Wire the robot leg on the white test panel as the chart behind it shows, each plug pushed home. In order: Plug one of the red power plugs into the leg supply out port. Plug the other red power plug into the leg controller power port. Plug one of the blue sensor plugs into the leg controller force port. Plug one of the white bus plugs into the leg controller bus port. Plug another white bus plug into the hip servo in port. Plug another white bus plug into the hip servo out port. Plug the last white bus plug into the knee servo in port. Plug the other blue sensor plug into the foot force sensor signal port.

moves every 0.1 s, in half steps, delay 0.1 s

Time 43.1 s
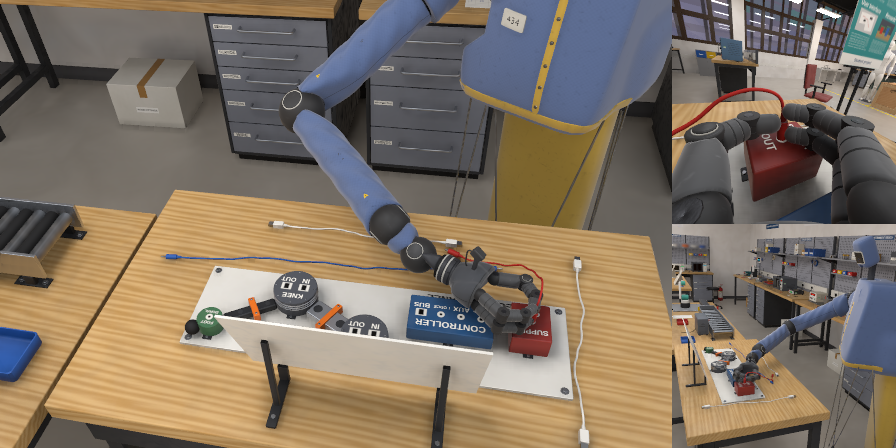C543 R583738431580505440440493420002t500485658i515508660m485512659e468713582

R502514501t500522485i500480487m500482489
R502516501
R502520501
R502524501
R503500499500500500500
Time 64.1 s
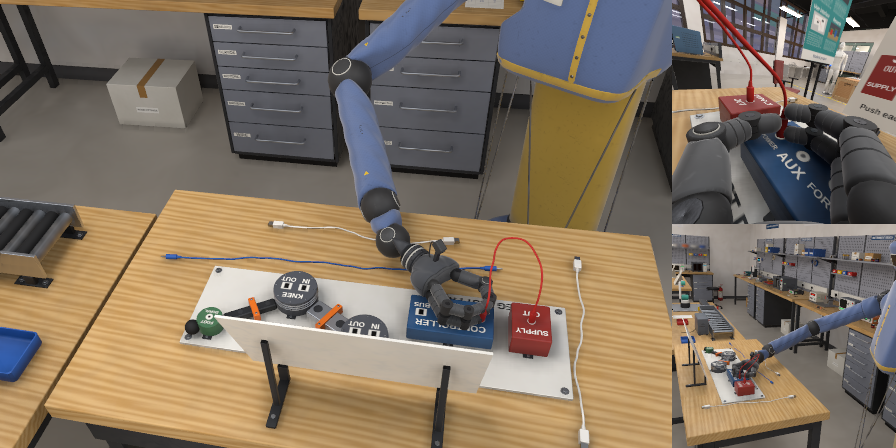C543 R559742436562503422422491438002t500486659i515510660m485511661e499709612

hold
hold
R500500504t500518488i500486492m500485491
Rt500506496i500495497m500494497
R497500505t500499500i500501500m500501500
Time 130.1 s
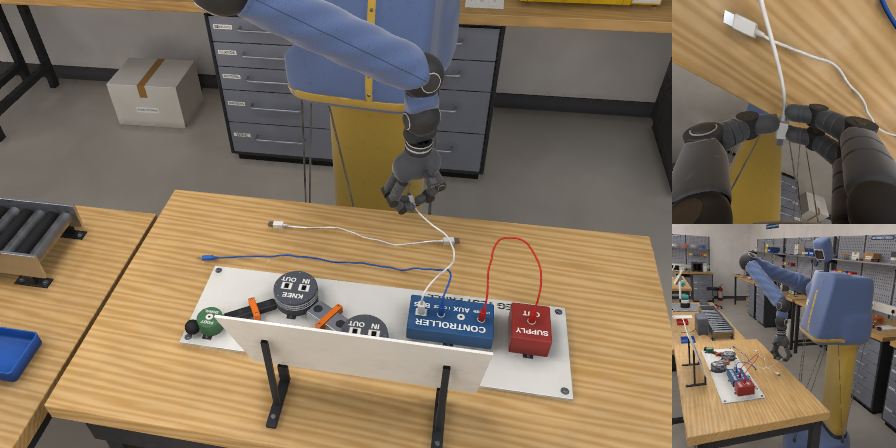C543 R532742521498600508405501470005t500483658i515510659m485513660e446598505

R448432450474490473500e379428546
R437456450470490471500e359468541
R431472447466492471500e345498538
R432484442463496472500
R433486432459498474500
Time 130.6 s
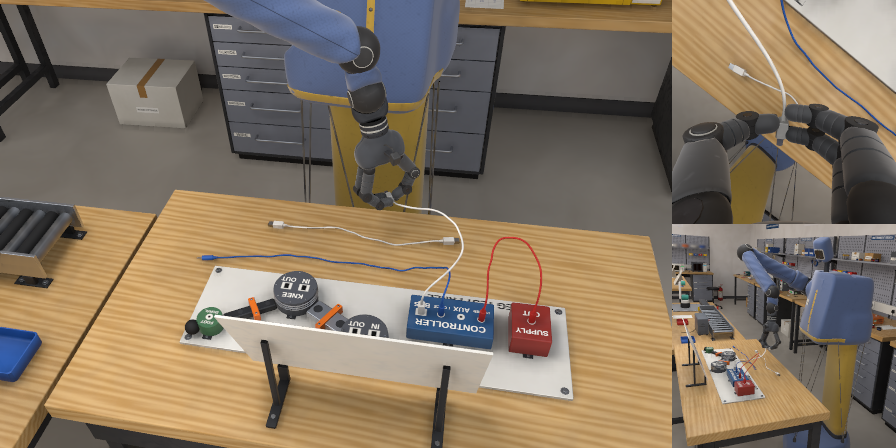C543 R517728506522596482409514461005t500483658i515510659m485513660e413584516

R437490420457502475500
R445494406453506478500e364580537
R447496396449512480500e379594534
R457496390450516483500e403606525
R468498387450520487500e429614512
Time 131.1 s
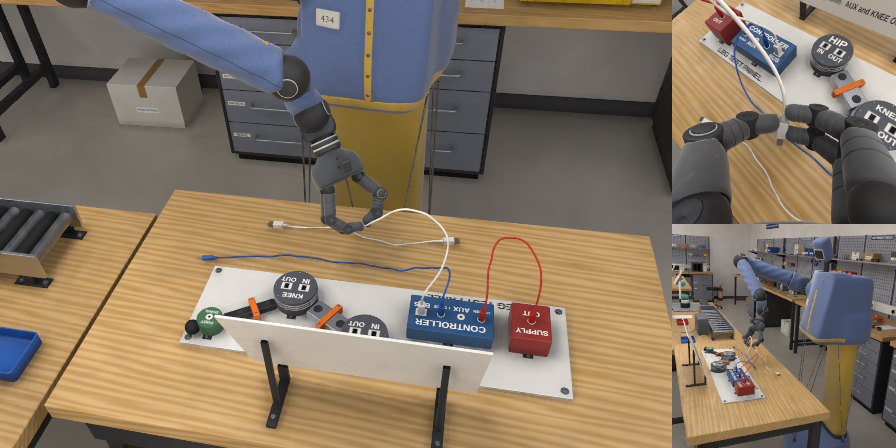C543 R501725479538574444410515459005t500483658i515510659m485513660e377600526

R480496387449526492500e465612493
R491492396449532496500e500602477
R508488410453534501500
R522488421456536505500e578568441
R543488430461536508500e598582434
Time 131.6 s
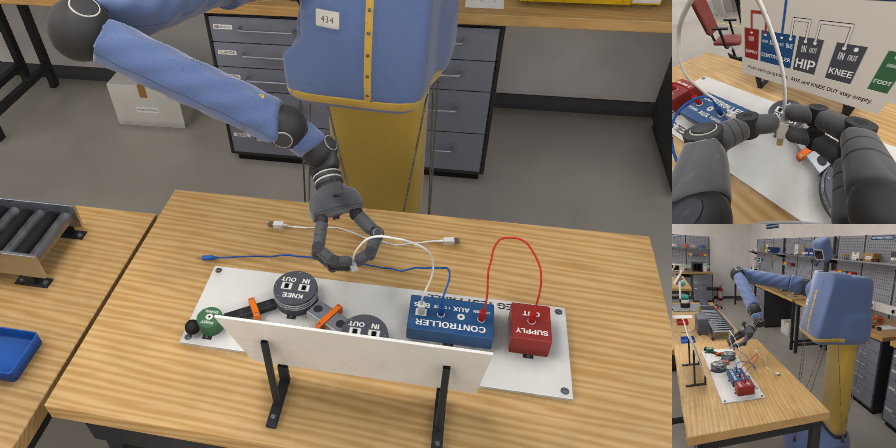C543 R496721450521541411402504479005t500483658i515510659m485513660e373624522

R554496434464540511500
R557514436464542514500
R552538442467542513500
R532550456475532511500
R514552471483522509500
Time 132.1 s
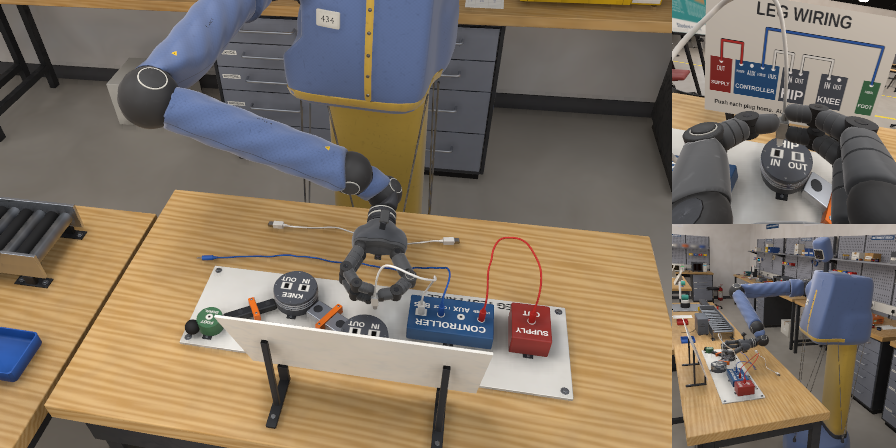C543 R506725432483513402402492516005t500483658i515510659m485513660e401654507

R505532487
hold
hold
hold
hold
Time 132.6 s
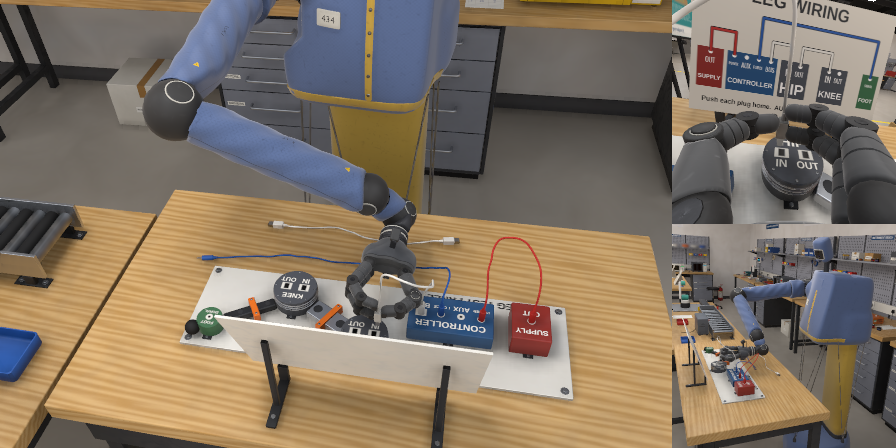C543 R506731429477508403403490523005t500483658i515510659m485513660e412659504

hold
R504500500
hold
hold
hold
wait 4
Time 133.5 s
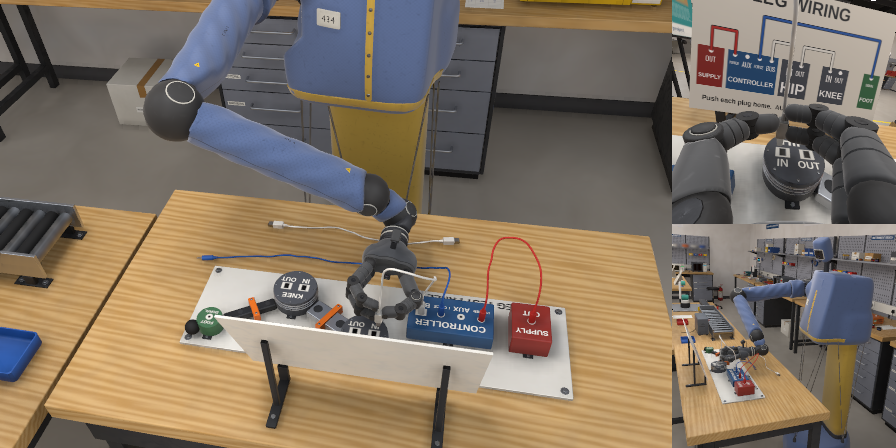C543 R507731429477508403403490523005t500483658i515510659m485513660e413660504

hold
R501502503500502500500
R500506504502502501500
R498508503
R498506503
R500506504
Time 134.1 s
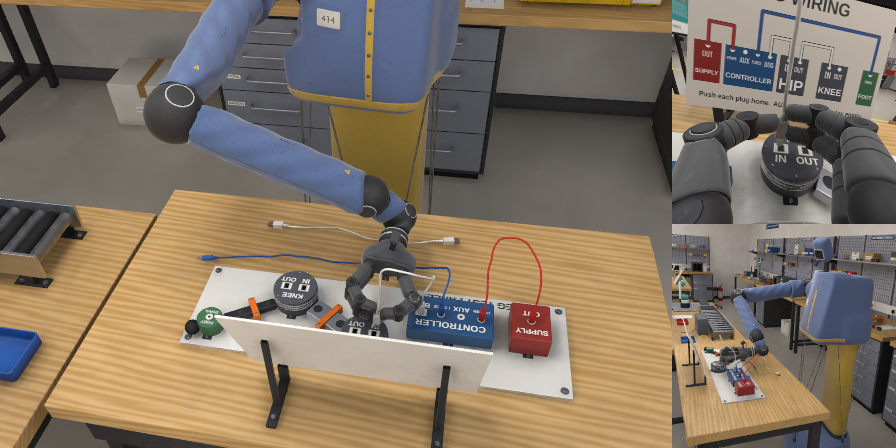C543 R506733429476508403403490523005t500483658i515510659m485513660e412662504

R500508504502502501500
R499508502
R499508497
R500504496
R500502496
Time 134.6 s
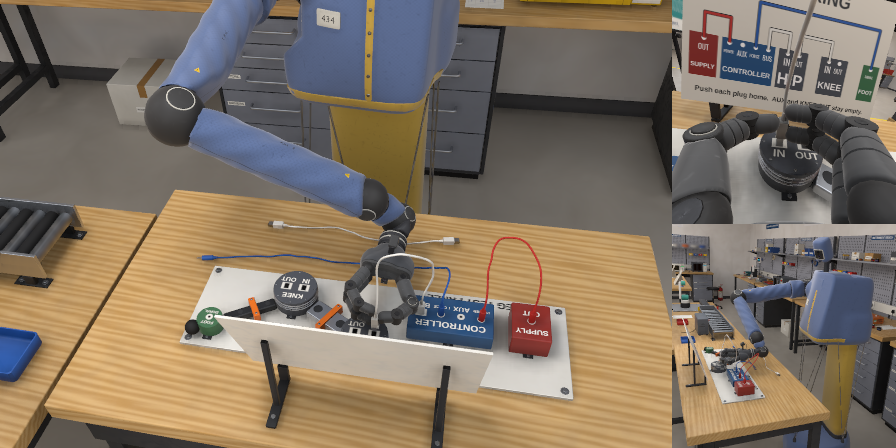C543 R505736429475509404404489524005t500483658i515510659m485513660e412663504

R499502497
R501502498
R501502498
R501500498
R501500498
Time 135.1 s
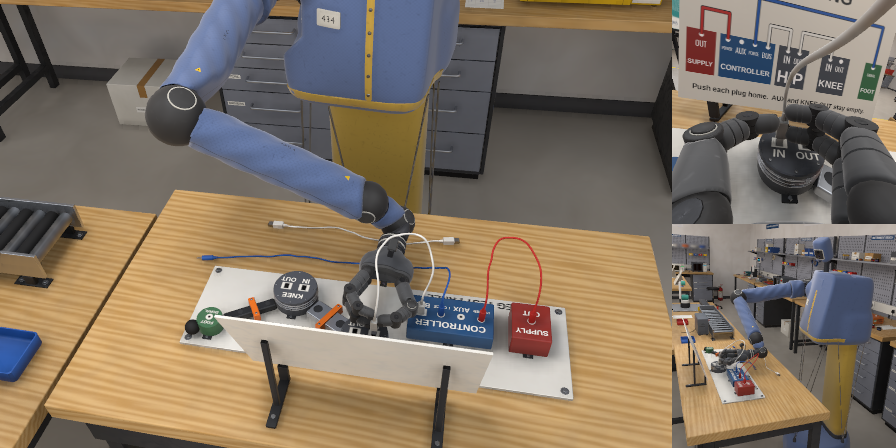C543 R505737428475509404404489524005t500483658i515510659m485513660e413663504

R502500497
R502502497
R501502498
hold
R501500498
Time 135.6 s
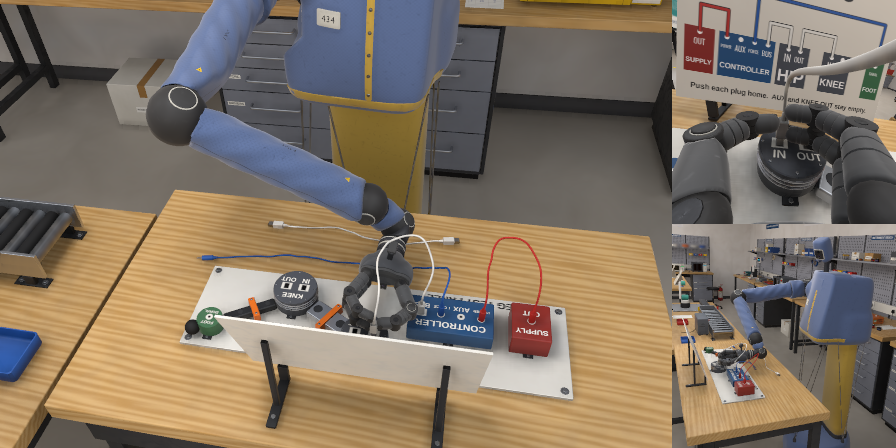C543 R504737427475509404404489524005t500483658i515510659m485513660e413663504

R500502496
R502498501
hold
hold
hold
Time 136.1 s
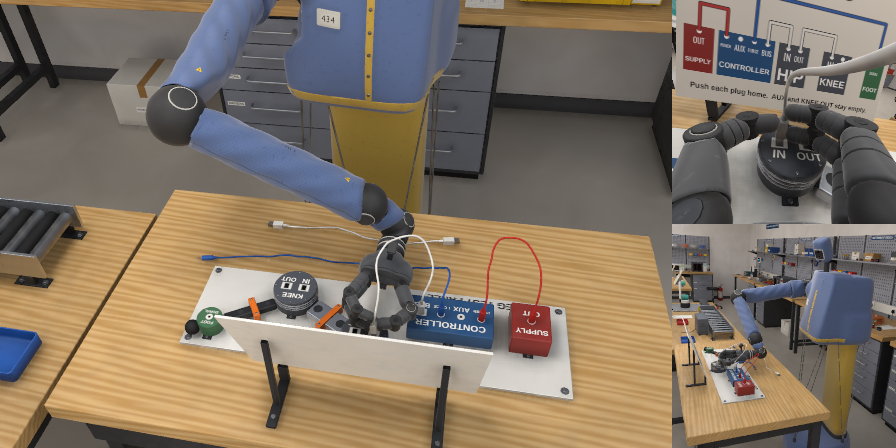C543 R504738427475509404404489524005t500483658i515510659m485513660e413663504

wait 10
Rt500520487i500485492m500483490
Rt500522485i500483490m500480489
R501500503t500523485
R499504502m500480488
R500508500t500523484i500483490
R502510501
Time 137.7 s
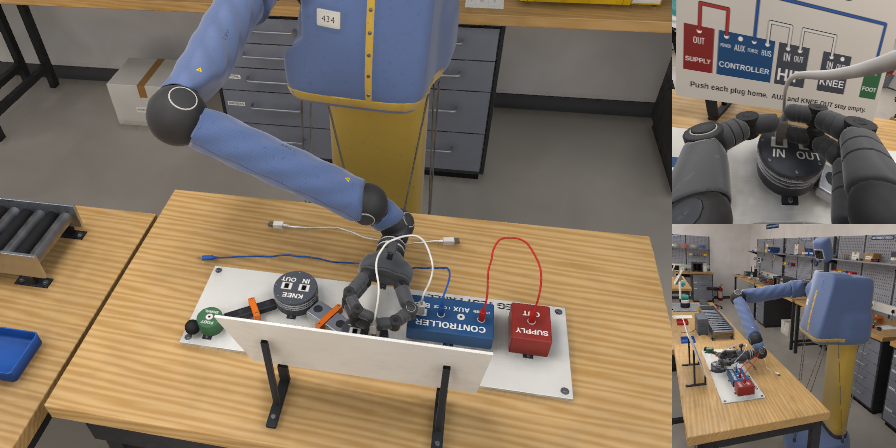C543 R504738427475509404404489524005t500483659i515509659m485512660e413663504

R502512501
R502512501
R499514502
R500518500
R500518500
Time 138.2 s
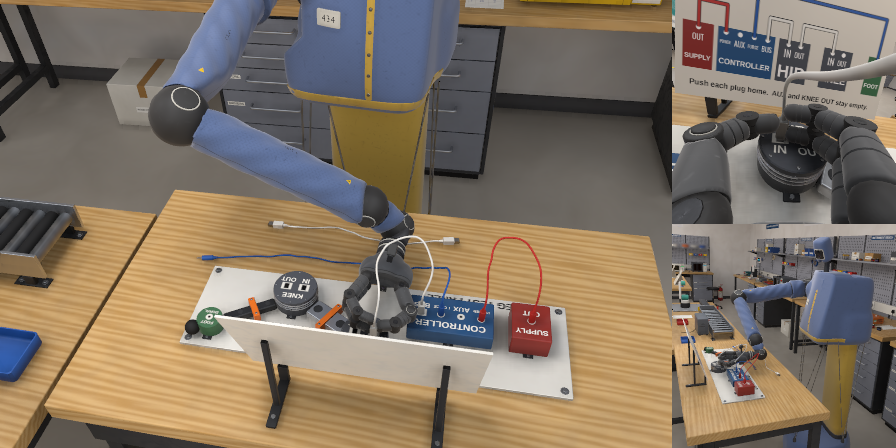C543 R504740427475509404404490524005t500483659i515509659m485512660e414663504

R500520500
R500524500
R503500499500500500500
R501498498502500501500
hold
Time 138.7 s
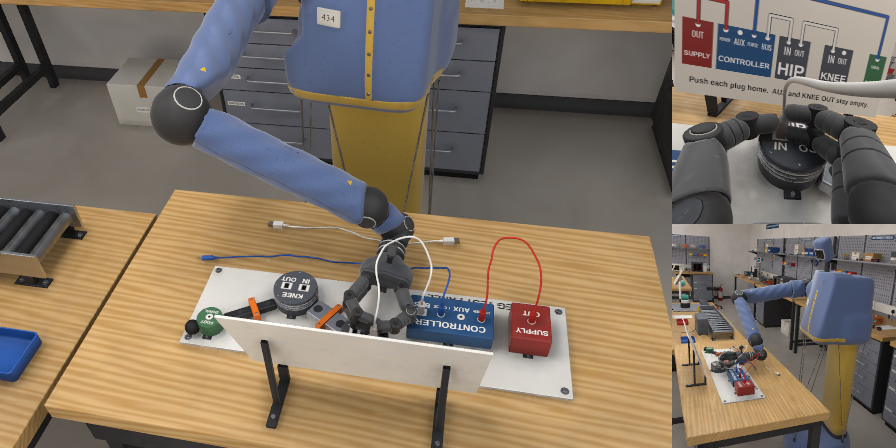C543 R504740428475509404403490524005t500483659i515509658m485512660e414664504

hold
hold
hold
R502498501500500500500
hold
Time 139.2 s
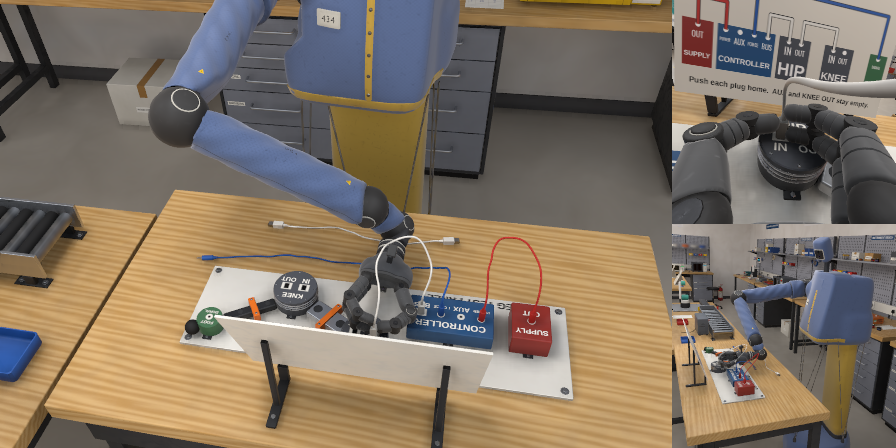C543 R504740427475510404403490524005t500483659i515509658m485512660e414664504

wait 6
Rt500524484m500480488
Rt500521487i500487493m500483490
R500500500499500502500t500509493i500498497m500495495
Rt500496499i500511501m500507499
Rt500492500i500514502m500511500
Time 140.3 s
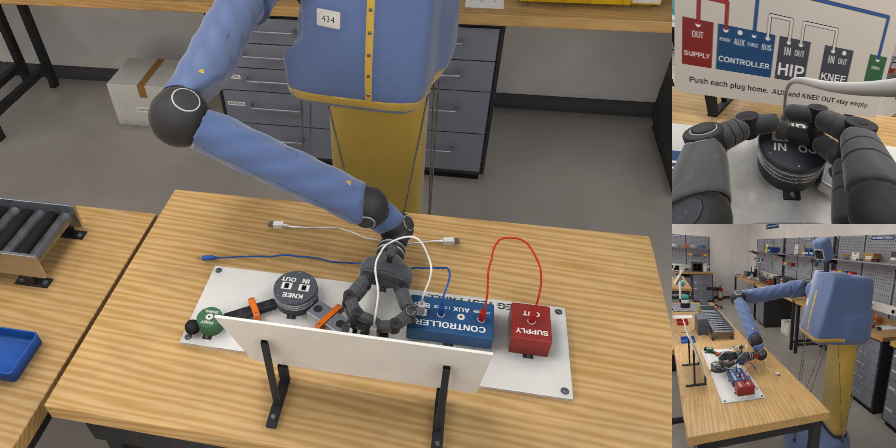C543 R504740427475509404403490524006t500483659i515510658m485513660e414663504

Rt500490501i500515503m500512501
R502498501i500508502m500510501
Rt500498500i500503500m500507500
Rm500502500
Ri500499500m500498500
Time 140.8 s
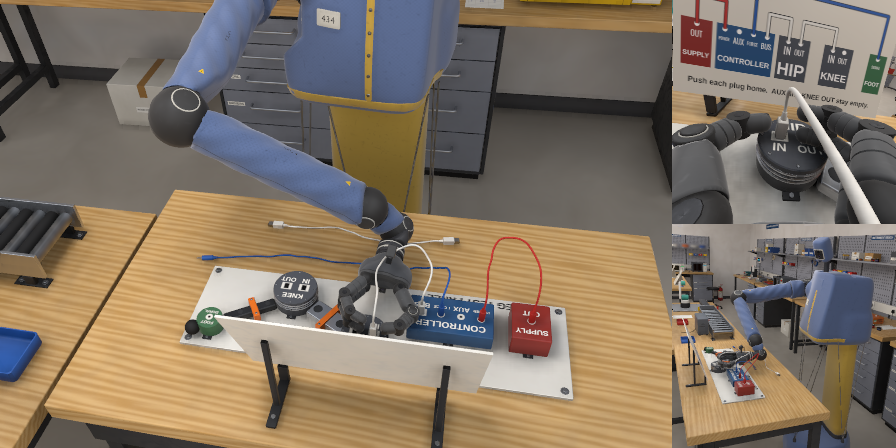C543 R504740427475509404403490524029t500474659i515524660m485527660e414663504

hold
R503496499496500502500m500497500
R501496498491500504500
R502496497486500504500
R502496497486500504500
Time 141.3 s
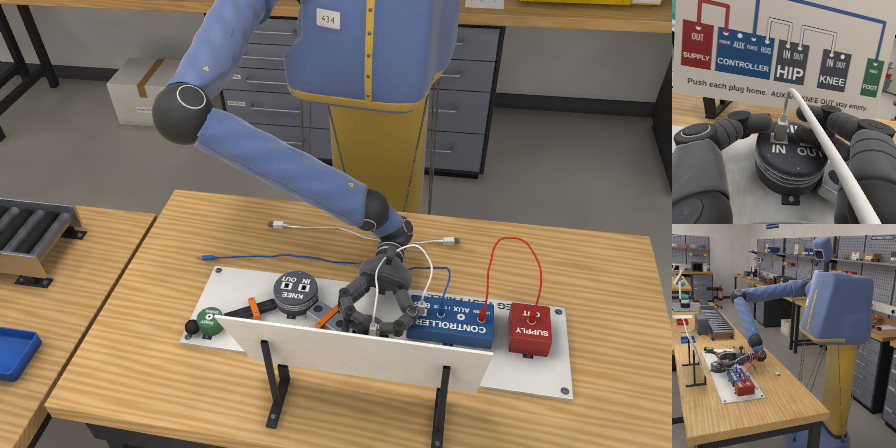C543 R504740427475503403404489524027t500475658i515523660m485524660e419660502

R500496496485500505500
R499496495485500505500
R501498498489500503500
R502498501
hold
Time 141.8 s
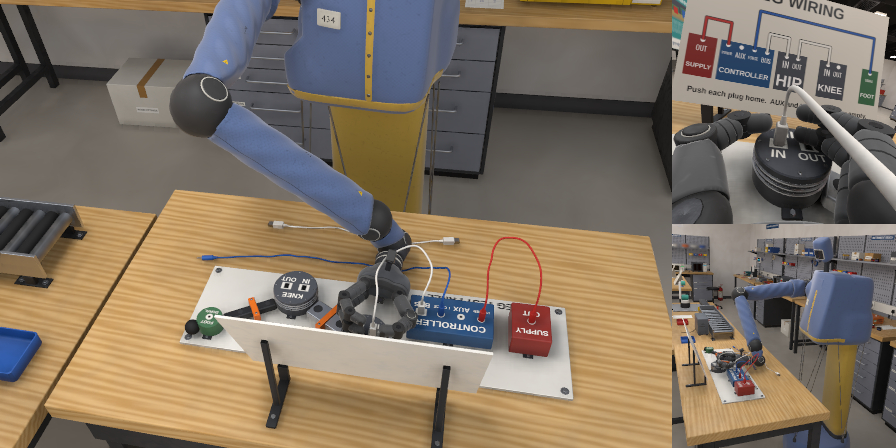C543 R503740426476492403404489525026t500475658i515523660m485524660e427655500

R502496501
hold
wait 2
R501496503
hold
hold
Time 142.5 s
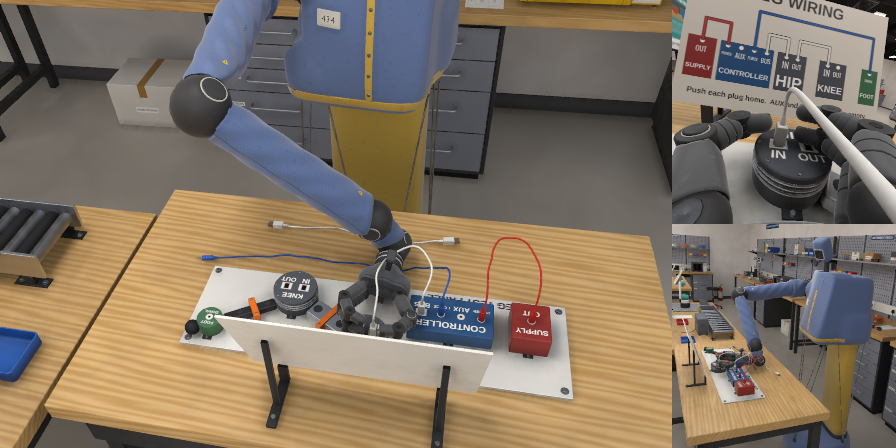C543 R503739426475492403404489525026t500475658i515523660m485524660e427656500

hold
R502498504506494501500
R503498506517488503500
R502498508523482504500
R501500510528480504500
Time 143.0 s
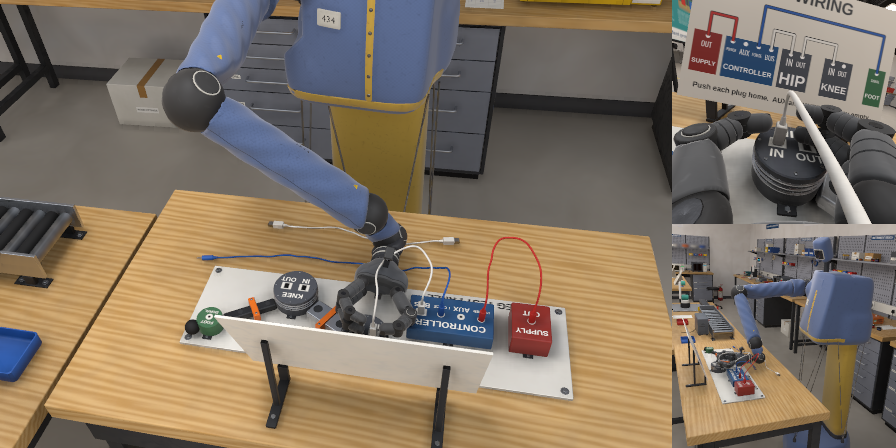C543 R504739426481500402403486518026t500475658i515523660m485524660e424652501

R501498510529480505500
R499500509529480505500
R499500509531482506500
R499498509533484507500e431482520
R499500509533484507500e422502524
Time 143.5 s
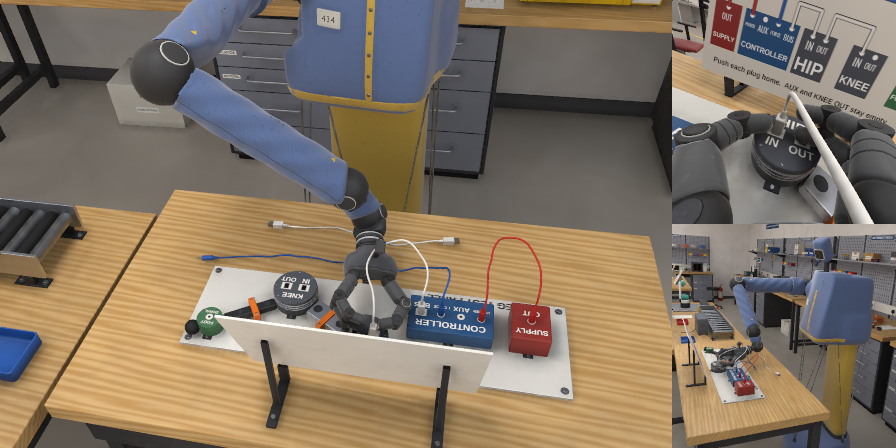C543 R504741429498526403402479496026t500475658i515523660m485524660e412639503

R499498506533486507500e431512525
R500498504534488506500
R500498504533488507500
R501498505534490508500
R500498507535494507500e491500504
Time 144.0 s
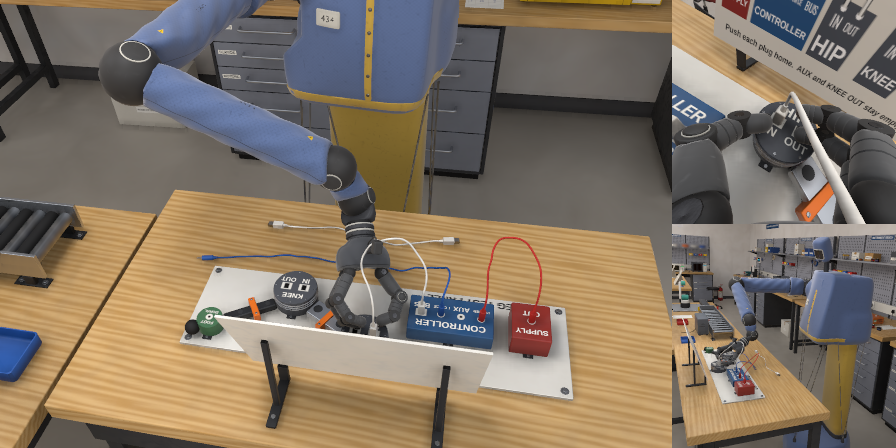C543 R503742430507554416406476477026t500475658i515523660m485524660e396641509

R505500512536498509500
R506500517535500511500
R513498526535502511500
R514502536535504511500
R518504545535504511500
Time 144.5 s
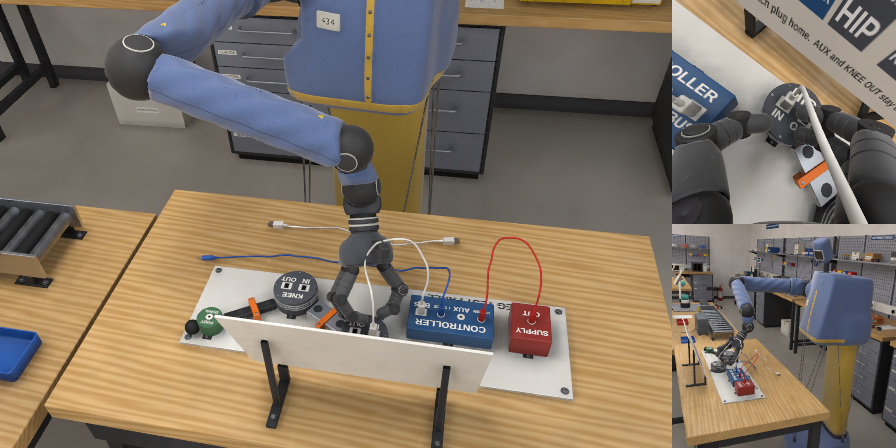C543 R504743436503578438408478468026t500475658i515523660m485524660e400638507

R517508551535504507500
R518512554536502502500e533472491
R515516555535502499500e530470492
R515516555535500499500e516492496
R512524555534500497500
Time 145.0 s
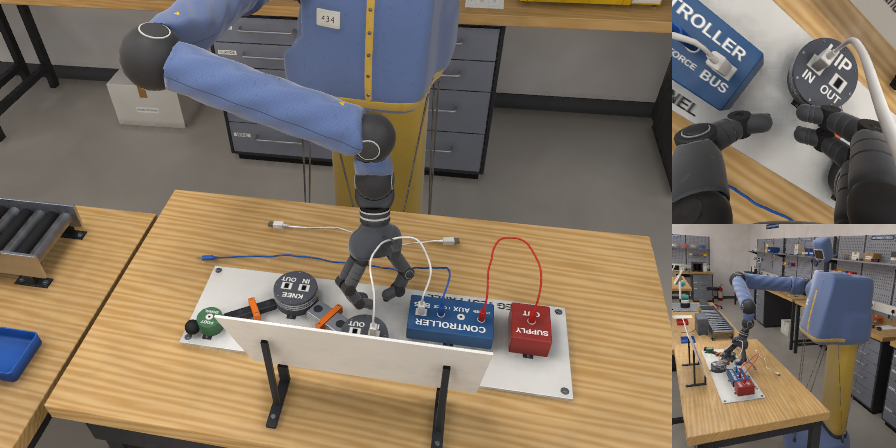C543 R508747451500594466408487464026t500475658i515523660m485524660e409631504

R510520547530500496500
R507516536523500500500e506504497
R506510522514500499500e511492497
hold
R502500504
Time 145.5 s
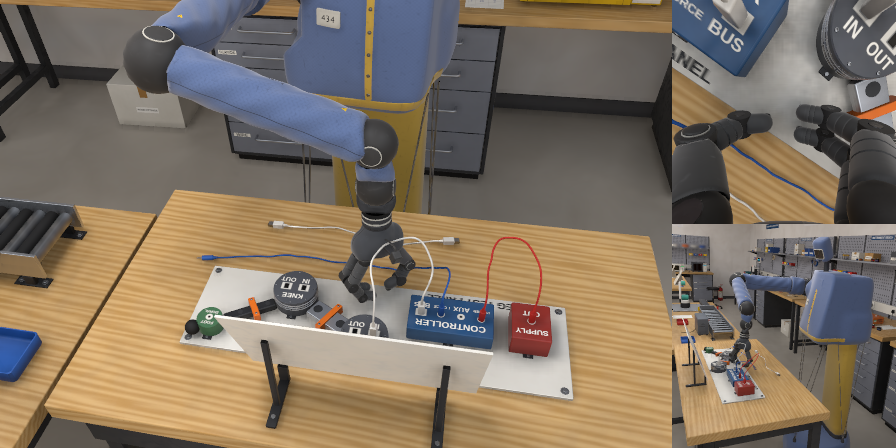C543 R509752461502599485408496462026t500475658i515523660m485524660e411632504

hold
hold
hold
R511498513507502495500
R520498525516506488500
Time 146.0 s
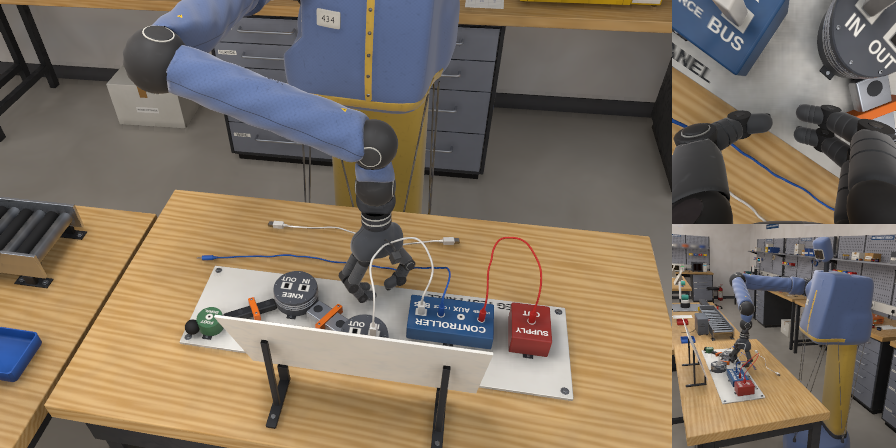C543 R510752461503599487408497462026t500475658i515523660m485524660e411632504

R527496534523508483500
R529494538526510478500
R533494539529512477500
R533492539529510477500
R535490539529510477500
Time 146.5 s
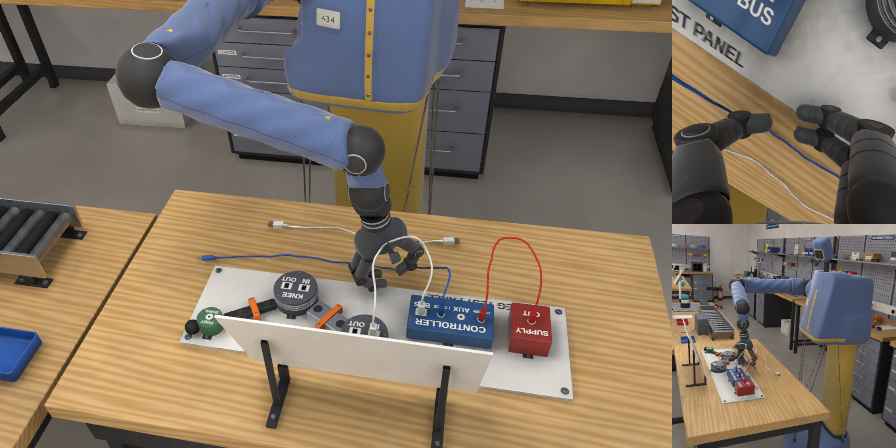C543 R517751471520598508406521472026t500475658i515523660m485524660e404641505

R534490538529510477500
R533490535529510477500
R533490535529512477500
R533490535529512477500
R534490533529510477500
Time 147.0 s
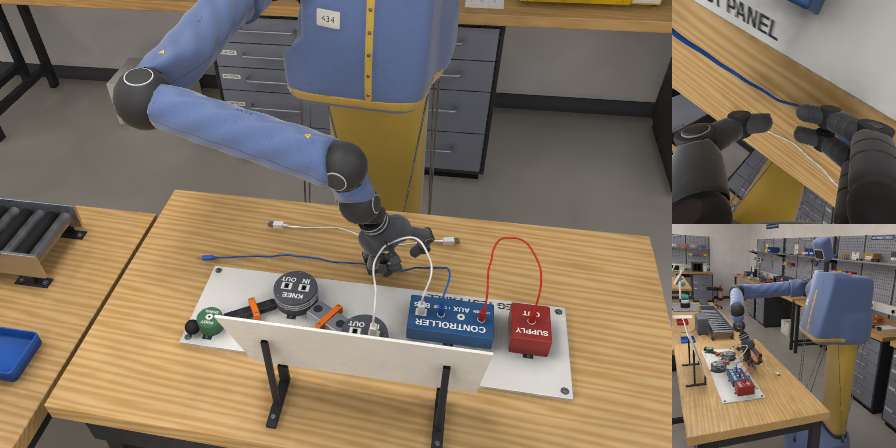C543 R527748483543584532412548493026t500475658i515523660m485524660e397659509

R531490530528510479500
R532492528528510479500
R531490527529510477500
R529490526527510476500
R528490523527512476500
